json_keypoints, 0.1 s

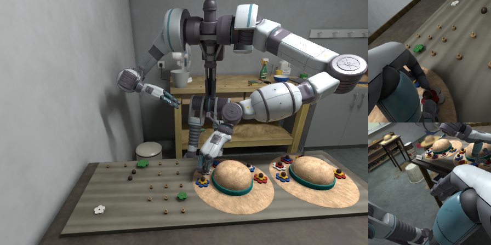R 222 -175 202, -69 37 -62, 51 86 -4, 119, tips 21 -14 152, 30 130 154, 6 130 155. L 552 117 34, 1 -14 -99, -98 21 -4, 12, tips 24 -34 133, 26 -80 135, 9 -54 88. Base. Camera 1189 247 541, -86 -30 -41, -32 95 -1
{"right": {"points": [305.2, -219.4, 276.6, 187.2, -234.5, 205.3, 257.6, -114.7, 199.1], "thumb": [21.3, -13.6, 151.9], "index": [29.9, 129.6, 153.6], "middle": [5.8, 130.3, 154.5]}, "left": {"points": [550.8, 133.4, 153.0, 536.2, 120.3, 33.5, 567.8, 113.4, 34.8], "thumb": [23.9, -34.4, 132.8], "index": [25.9, -80.4, 135.2], "middle": [8.9, -54.0, 88.5]}, "base": [0.0, 0.0, 0.000]}

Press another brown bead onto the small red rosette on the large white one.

{"right": {"points": [305.2, -219.4, 276.4, 187.2, -234.5, 205.1, 257.5, -114.7, 198.9], "thumb": [21.2, -13.5, 151.9]}, "left": {"points": [550.9, 133.4, 153.0, 537.2, 120.1, 33.6, 566.7, 113.6, 34.8], "thumb": [24.0, -36.0, 133.1], "index": [25.6, -80.2, 135.0], "middle": [8.9, -54.2, 92.5]}}
